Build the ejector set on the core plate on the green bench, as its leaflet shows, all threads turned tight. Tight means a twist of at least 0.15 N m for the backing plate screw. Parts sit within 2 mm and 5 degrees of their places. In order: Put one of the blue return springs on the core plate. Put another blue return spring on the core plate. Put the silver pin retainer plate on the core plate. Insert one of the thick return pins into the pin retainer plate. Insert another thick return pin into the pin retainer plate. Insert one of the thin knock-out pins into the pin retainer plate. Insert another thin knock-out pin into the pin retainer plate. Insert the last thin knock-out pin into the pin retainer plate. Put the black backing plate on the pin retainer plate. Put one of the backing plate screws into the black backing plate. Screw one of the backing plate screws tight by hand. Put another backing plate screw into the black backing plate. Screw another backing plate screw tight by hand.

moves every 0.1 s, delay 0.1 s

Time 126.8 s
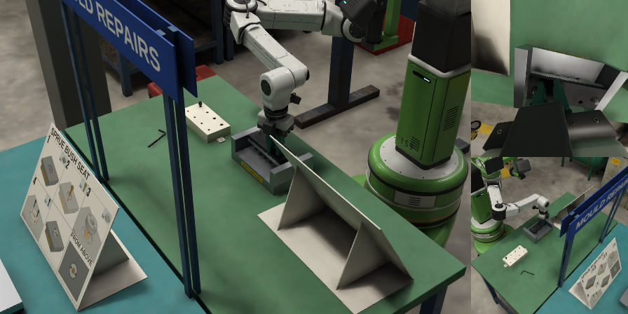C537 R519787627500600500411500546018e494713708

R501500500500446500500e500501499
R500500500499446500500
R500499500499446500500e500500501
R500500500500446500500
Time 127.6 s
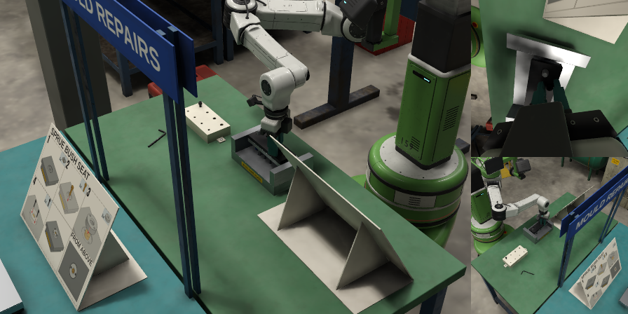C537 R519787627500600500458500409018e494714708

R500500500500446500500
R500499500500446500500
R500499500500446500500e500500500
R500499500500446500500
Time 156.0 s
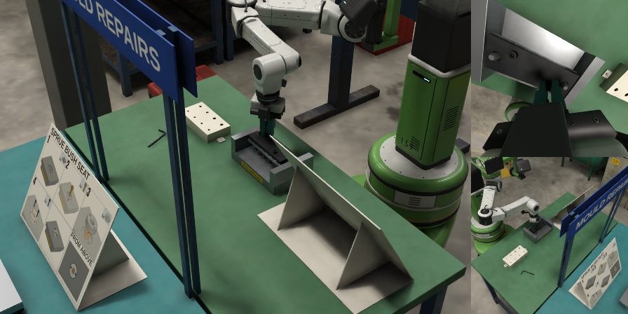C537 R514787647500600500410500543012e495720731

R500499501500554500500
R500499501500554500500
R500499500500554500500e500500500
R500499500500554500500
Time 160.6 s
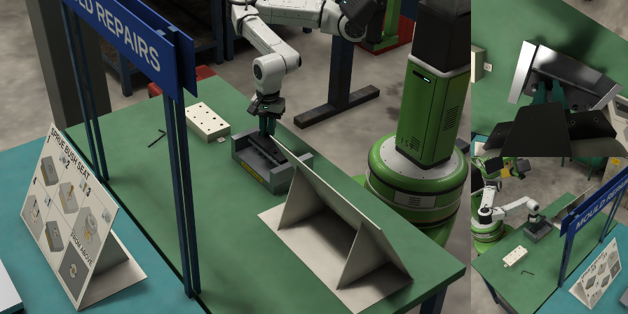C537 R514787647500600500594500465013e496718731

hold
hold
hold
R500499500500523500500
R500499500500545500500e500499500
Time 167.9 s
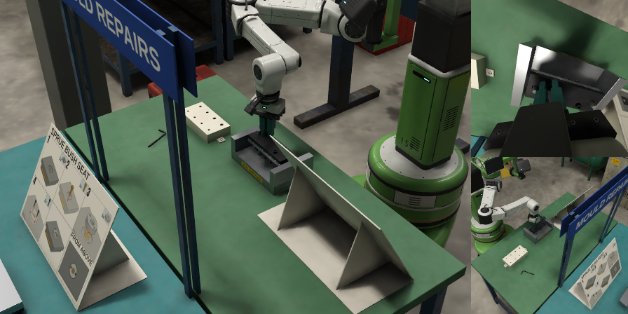C537 R514787647500600500584500446011e496718731

R500500500500554500500e500501501
R500500500500554500500
R500500500500554500500
R500500500500554500500
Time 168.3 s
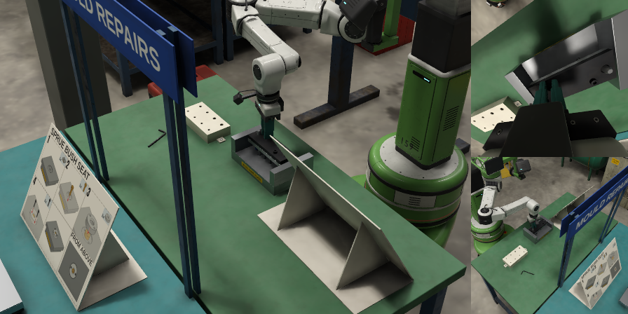C537 R514787647500600500520500402011e496719731

R500500500500554500500e500501500
R500500500500554501500
R500500500500554501500e500498499
R500500500500554500500
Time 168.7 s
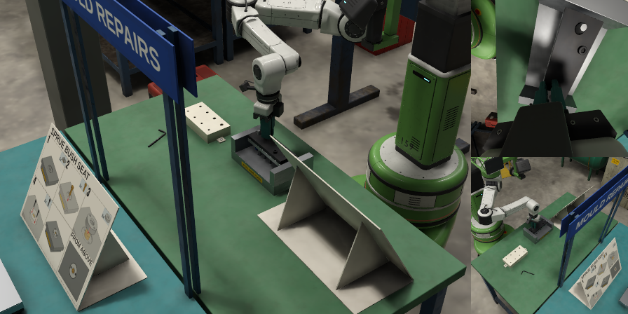C537 R514787647500600500443500418011e496720731

R500500500500554500500
R500500500500554500500
R500500500500554500500e500500500
R500500500500554500500
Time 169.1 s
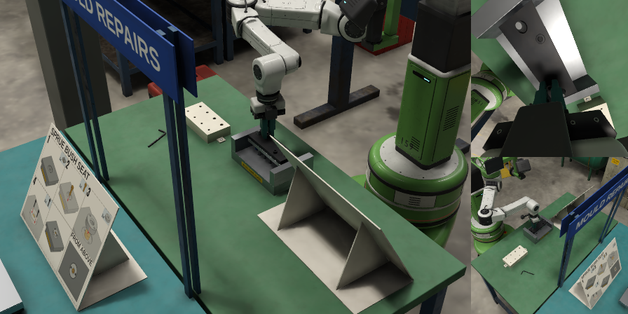C537 R514787647500600500401500484011e495721731

R500500500500554500500
R500500500500554500500e500501500
R500500500500554500500
R500500500500554500500
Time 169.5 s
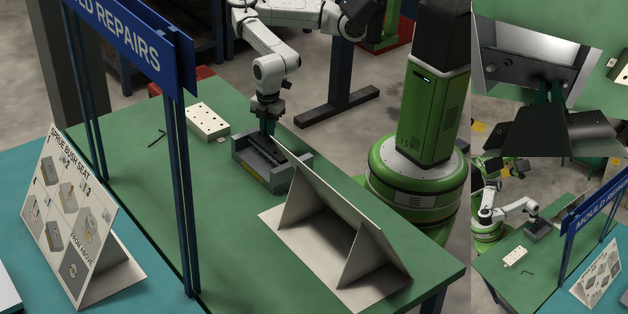C537 R514788647500600500415500552011e495721731

R500500500500554500500e500501501
R500500500500553500500
R500500500500553500500
R500500500500554500500e500502500
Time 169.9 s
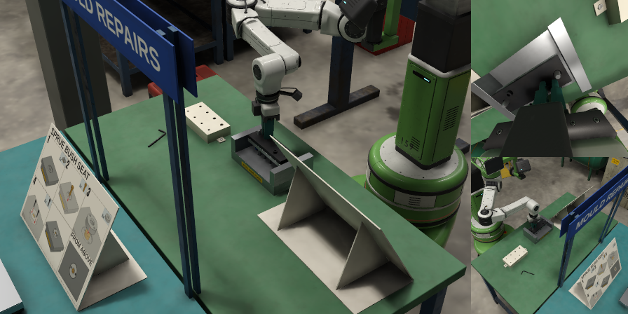C537 R514788647500600500488500599011e495722731

R500500500500554500500
R500500500500554500500
R500500500500551500510e500501501
R500500500500535500506
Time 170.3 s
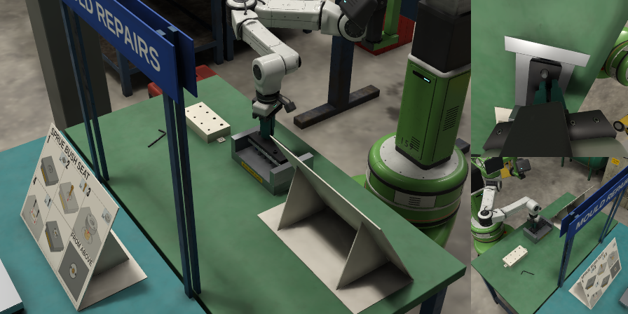C537 R514788647500600500563500578011e495723732

R500500500500516500500
R500500500500505500500
hold
hold
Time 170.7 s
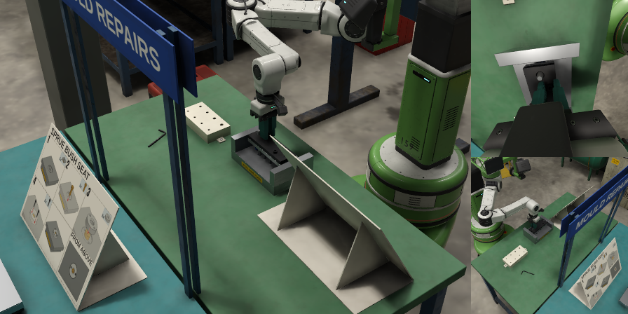C537 R514788647500600500579500561017e495723732

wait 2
R500499500500478500500
R500499500500455500500
R500500500500447500500e500496499
R500500500500446500500
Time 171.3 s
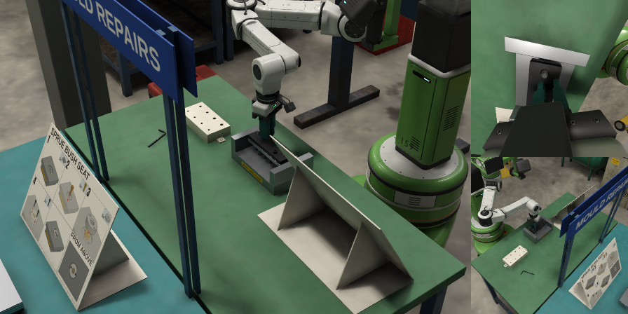C537 R514788647500600500547500588017e495723732

R500499501500446500500
R501499501500446500500e500497501
R501500500500446500500
R500500500500446500500
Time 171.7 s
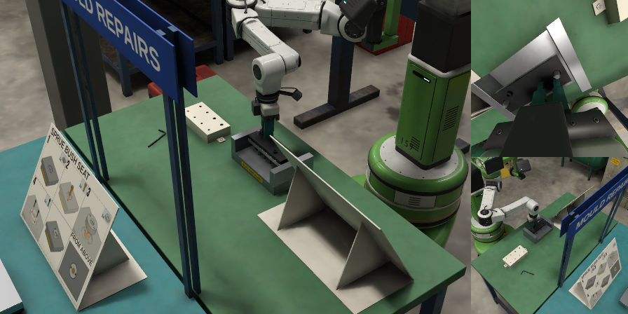C537 R514787648500600500469500595017e496722732

R500500500500446500500e500497499
R500499500500446500500
R500500500500446500500
R500500500500446500500e500497500
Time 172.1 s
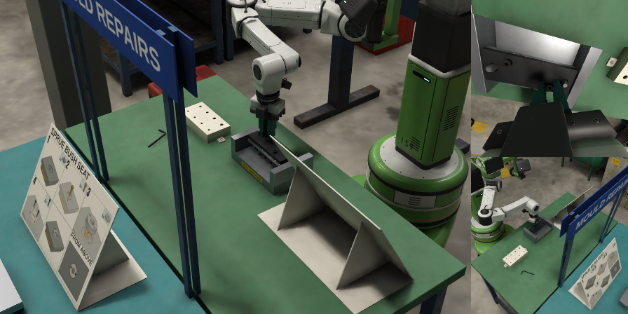C537 R514787648500600500415500552017e495721731

R500499500500446500500
R500499500500446500500
R500500500500446500500e500498499
R500500500500446500500
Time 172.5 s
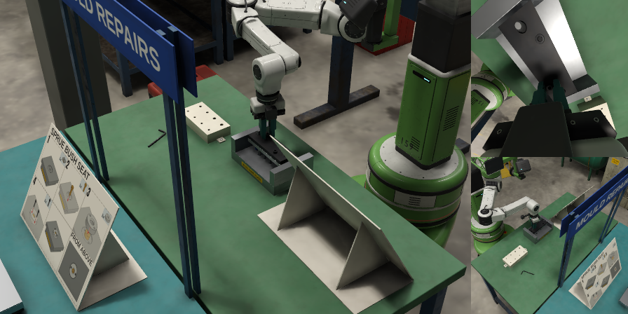C537 R514788648500600500406500465017e495721731

R500499500500446500500
R500500500500447500500e500497500
R500500500500447500500
R500499500500446500500
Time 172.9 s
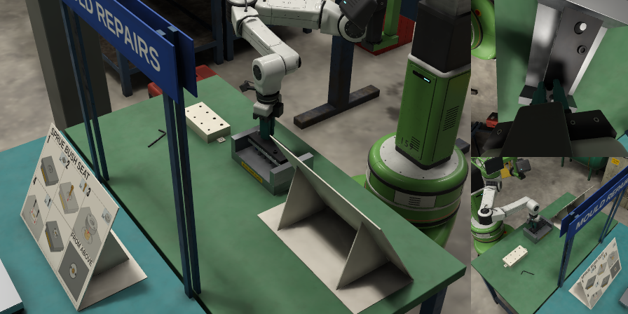C537 R514788647500600500460500409017e495720731

R500499500500446500500e500498500
R500500500500446500500
R501500500500446500500e500497500
R501500500500446500500
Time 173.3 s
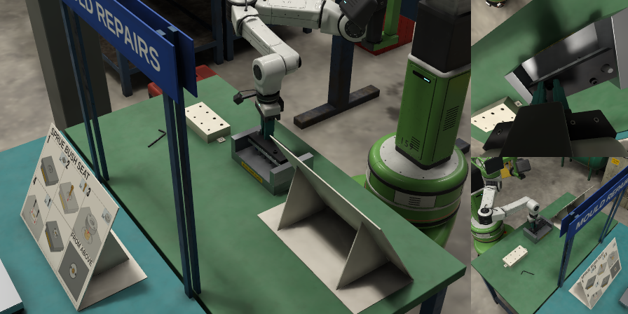C537 R514788647500600500538500408017e495719731

R500499501500446500500
R500499500500449499483e500498501
R500500500500466499500
R500500500500484500500
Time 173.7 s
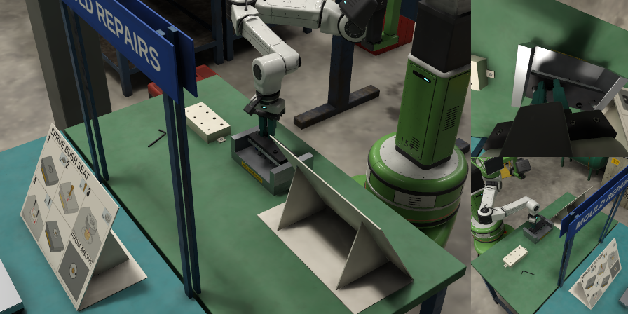C537 R514787647500600500591500459017e496718731

R500500500500494500500
hold
hold
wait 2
R500500500500523500500
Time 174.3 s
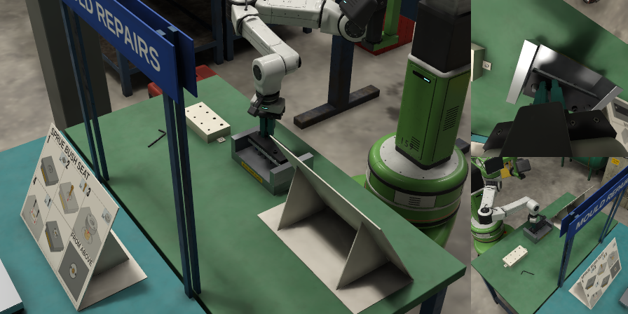C537 R514788647500600500594500467011e495718731

R500500500500545500500e500500501
R500500500500554501500
R500500500500554501500
R500500500500554500500e500501501
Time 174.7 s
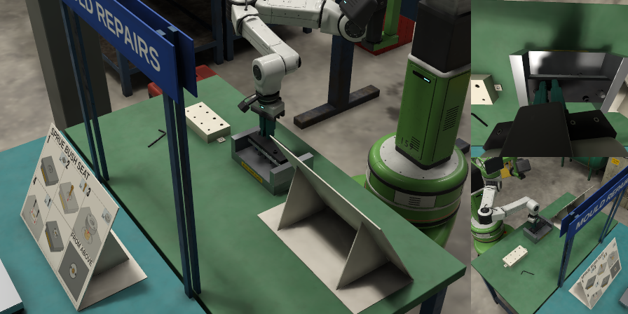C537 R514788647500600500565500424011e495719731

R500500500500554500500
R500500500500554500500
R500500500500554500500e500501500
R500500500500554500500
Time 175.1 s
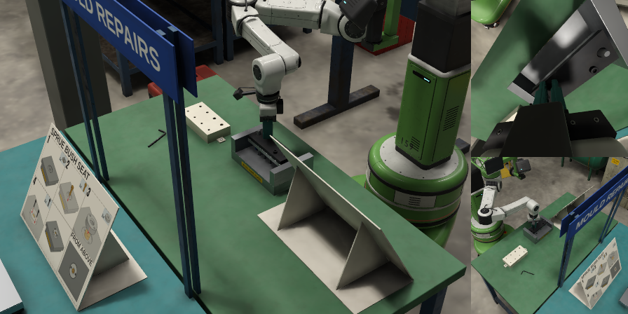C537 R514788647500600500490500401011e496720731

R500500500500554500500
R500500500500554500500e500502501
R500500500500555500500
R500500500500555500500
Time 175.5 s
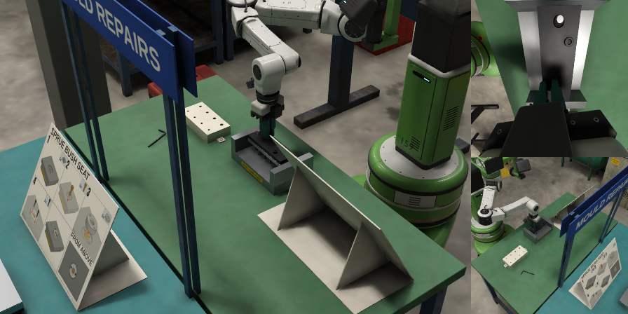C537 R514788647500600500421500439011e496720731

R500500500500554500500e500500500
R500500500501554500500
R500500500501554500500
R500500500500554500500e500500501
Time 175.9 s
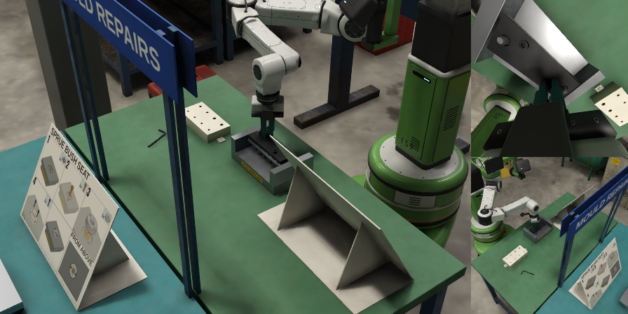C537 R514788647500600500401500515011e495721731

R500500500500554500500
R500500500500554500500
R500500500500554500500
R500500500500554501500e500501499
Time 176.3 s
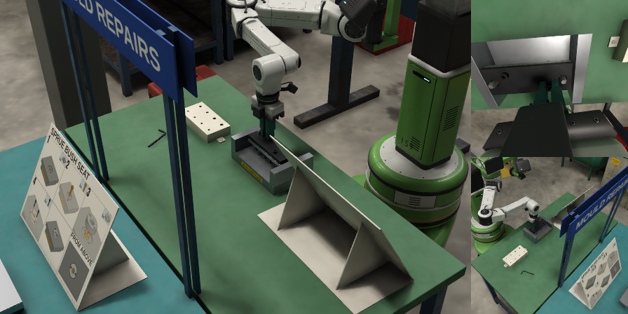C537 R514788647500600500443500582011e495722731

R500500500500551501510
R500500500500535500506
R500500500500517500500
R500500500500506500500
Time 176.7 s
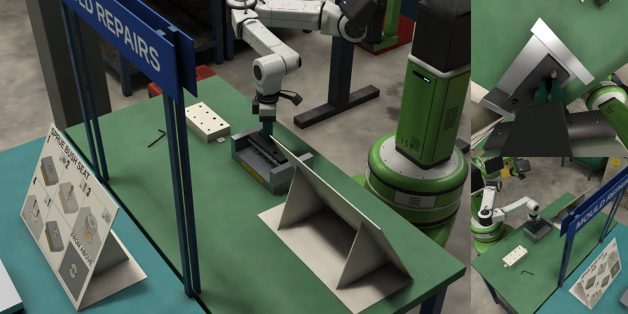C537 R514788647500600500507500600012e495723731

hold
hold
hold
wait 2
R500491500
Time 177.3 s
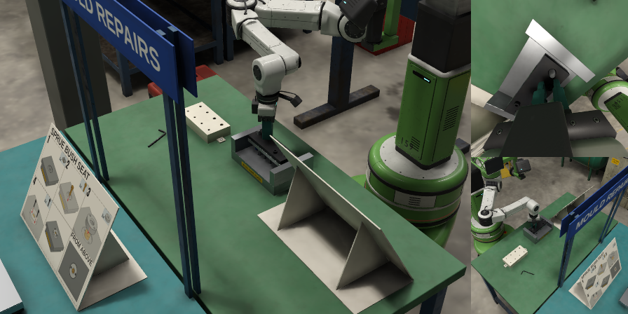C537 R514788647500600500513500599017e495723731

R499481501
R493473502500498500500
R485471504500495500500e503479508
R471481508500490500500
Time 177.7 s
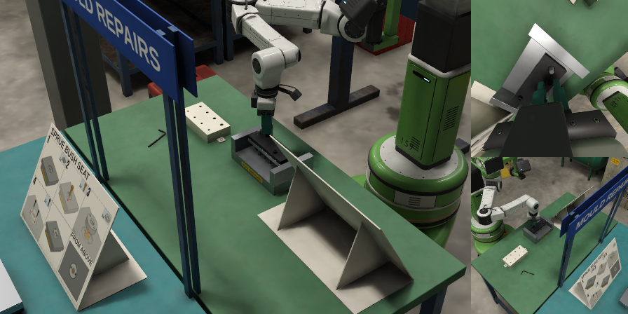C537 R512781648500600500512500599017e496719732

R459495512500485500500
R452505514500483500500
R451508514500483500500
R450509514500483500500
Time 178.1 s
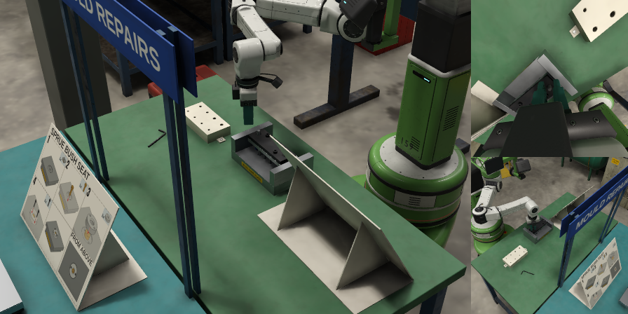C537 R496777652500600500492500600017e498717739

R451510514500483500500e502505507
R451509514500483501500
R450508513500483501500
R450509513500483501500
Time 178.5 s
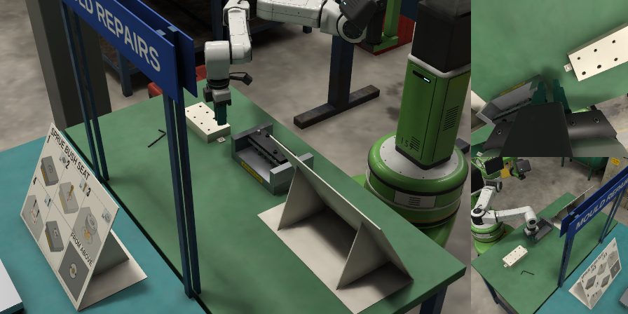C537 R475781659501600500467500594017e498721742

R451509514500482501500
R451509514500482501500e497505491
R450509513500483501500e496502486
R450509513500483501500
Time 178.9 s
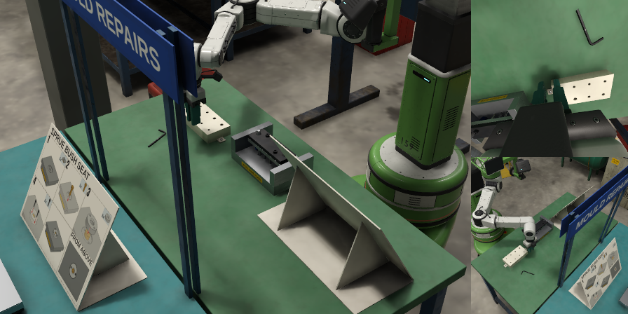C537 R454785665501600500444500583017e497724739

R451509513500483501500
R454508512500484501500
R459508510500485501500
R470512507500489501500
